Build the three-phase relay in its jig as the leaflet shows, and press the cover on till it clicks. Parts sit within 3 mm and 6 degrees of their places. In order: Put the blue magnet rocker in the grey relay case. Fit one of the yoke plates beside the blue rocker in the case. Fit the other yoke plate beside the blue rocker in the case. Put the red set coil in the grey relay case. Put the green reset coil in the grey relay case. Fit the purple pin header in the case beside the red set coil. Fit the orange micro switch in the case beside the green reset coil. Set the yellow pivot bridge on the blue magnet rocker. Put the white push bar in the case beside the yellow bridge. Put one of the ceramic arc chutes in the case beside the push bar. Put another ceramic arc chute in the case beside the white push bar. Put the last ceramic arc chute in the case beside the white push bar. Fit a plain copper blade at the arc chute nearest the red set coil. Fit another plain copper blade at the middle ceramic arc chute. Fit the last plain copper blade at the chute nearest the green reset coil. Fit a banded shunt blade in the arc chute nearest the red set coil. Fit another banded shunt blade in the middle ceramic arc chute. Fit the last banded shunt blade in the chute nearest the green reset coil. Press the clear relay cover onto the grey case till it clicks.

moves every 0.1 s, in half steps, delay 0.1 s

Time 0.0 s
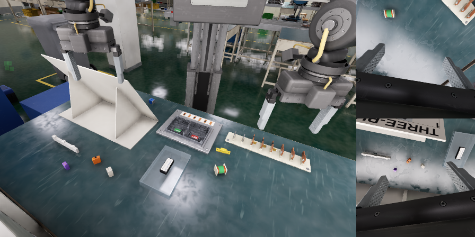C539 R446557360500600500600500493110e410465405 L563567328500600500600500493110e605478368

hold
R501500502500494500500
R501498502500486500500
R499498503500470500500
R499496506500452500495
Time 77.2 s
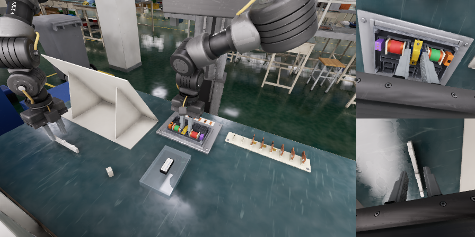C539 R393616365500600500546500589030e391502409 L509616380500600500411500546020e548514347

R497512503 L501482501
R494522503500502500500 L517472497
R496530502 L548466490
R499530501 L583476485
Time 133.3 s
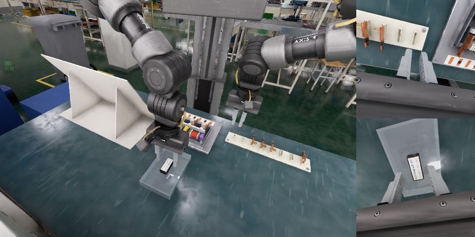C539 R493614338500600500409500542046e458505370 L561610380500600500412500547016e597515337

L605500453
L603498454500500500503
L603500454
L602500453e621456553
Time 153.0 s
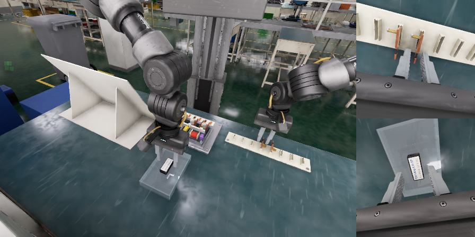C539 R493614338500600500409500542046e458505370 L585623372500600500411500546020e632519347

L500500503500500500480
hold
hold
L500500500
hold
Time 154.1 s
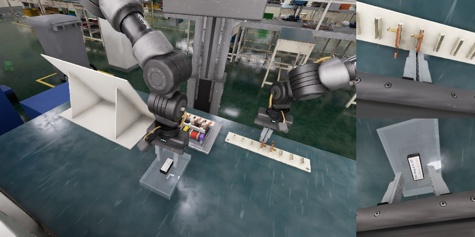C539 R493614338500600500409500542046e458505370 L585622372500600500411500546002e632518347

L494440500
L469436512
L441444525e408484455
L413464537e364502452
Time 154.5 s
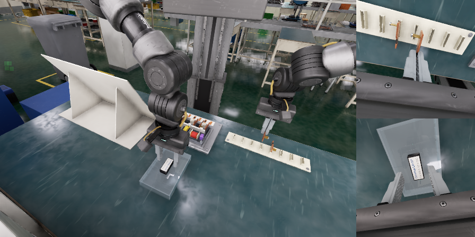C539 R493613338499600500409500542046e458505370 L581611373499600500411500546002e631513344

L401482541e342516464
L395496544e338524480
L395500544
L398500544
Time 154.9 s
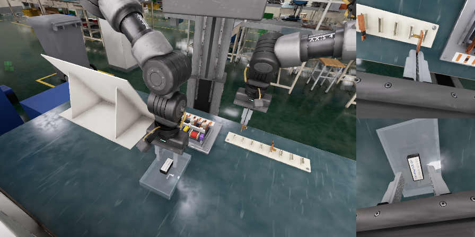C539 R493614338500600500409500542046e458505370 L559607382500600500411500546002e594516337

L395500547
L395500544e356498524
L394500546e355484529
L395500544e371486535
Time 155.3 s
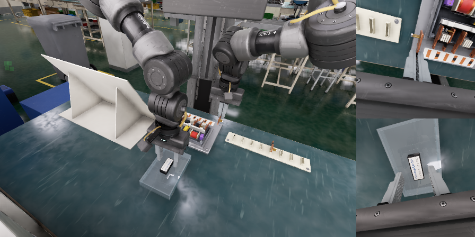C539 R493613338499600500409500542046e458505370 L541607390500600500411500546002e573518340

L398502544
L405508540
L419516534
L446524523
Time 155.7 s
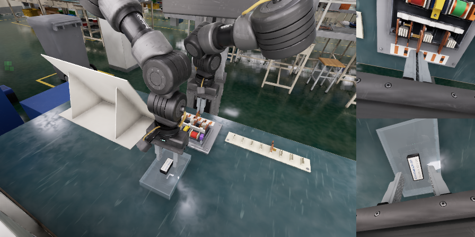C539 R493614338500600500409500542046e458505370 L522609399501600500411501546002e550517348

L472524512
L492516503
hold
hold
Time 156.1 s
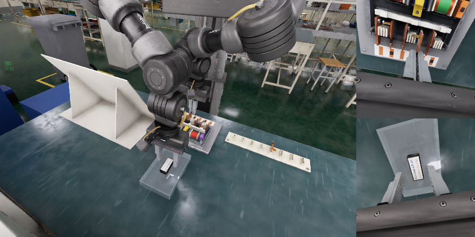C539 R493614338500600500409500542046e458505370 L516613401500600500411500546002e545521353

L500500500500502500500
hold
hold
hold
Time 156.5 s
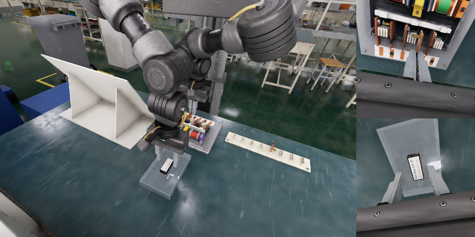C539 R493614338500600500409500542046e458505370 L516613401500600500412500547002e545521353

L500508500
L500516500
L500524500
L499526499
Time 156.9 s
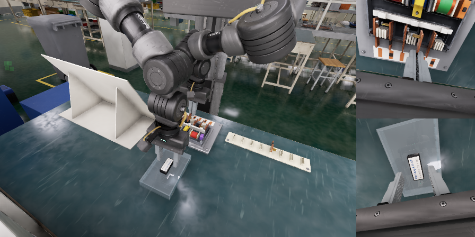C539 R493614338500600500409500542046e458505370 L516615401500600500412500547002e546522353

L500524500
L500516500
L500508500
hold
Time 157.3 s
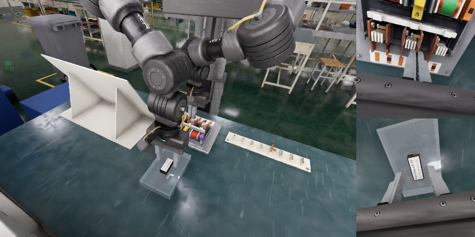C539 R493614338500600500409500542046e458505370 L516619401500600500412500547002e546525354

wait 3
L499502499
L499506499
L499510499
L499514499500500500511
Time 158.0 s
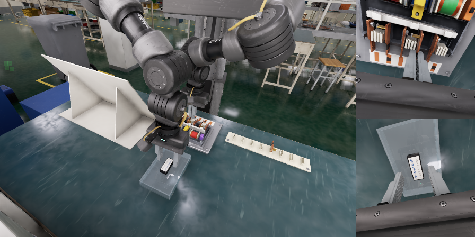C539 R493613338500600500409500542046e458505370 L516620401500600500412500547002e547525354

L499510499
hold
hold
hold
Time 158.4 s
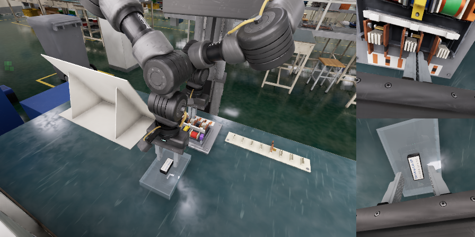C539 R493614338500600500409500542046e458505370 L516621401500600500411500546002e547526355

hold
hold
L501490501
L503474500
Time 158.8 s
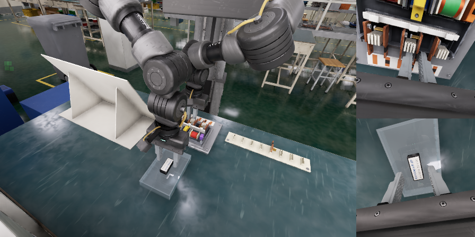C539 R493614338500600500409500542046e458505370 L516621400500600500411500547013e547526355

L504454498
L514444494
L547454479
L582474465500500500503e564476453
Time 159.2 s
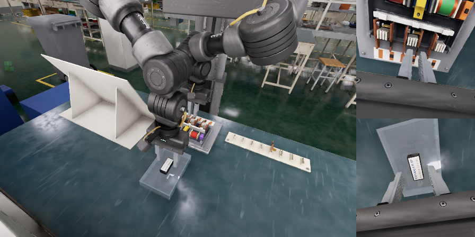C539 R493614338500600500409500542046e458505370 L518612400500600500412500547013e548520350

L606490454e590482448
L613496453
L612500454
L609500454
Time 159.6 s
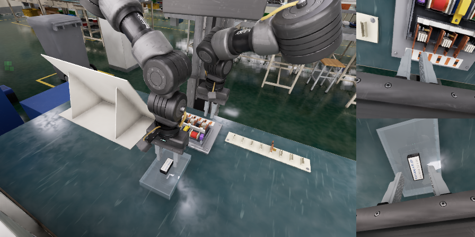C539 R493614338500600500409500542046e458505370 L538610391500600500411500547016e569517340

L606500454
L609500454
L609500454500498500503
L609500454e673488511
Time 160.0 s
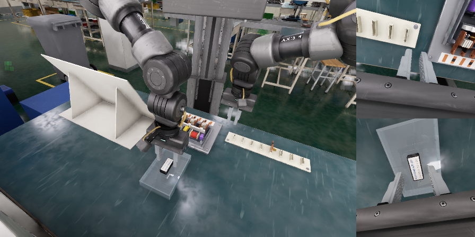C539 R493614338500600500409500542046e458505370 L559610382500600500412500547016e597514336

L609500454e675484527
L608502456
L601508457
L591516462
